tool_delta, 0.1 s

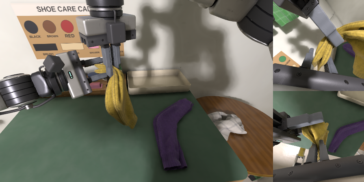R -60 154 300, 0 100 0, 81 0 58, 8. L -82 167 354, 81 0 58, 34 82 -47, 28. Base. Head -8 36. Camera 1167, 0 59 81, 100 0 0

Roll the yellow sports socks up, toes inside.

R500500500500500500498 L500500500500500500494 B500500500 E500500
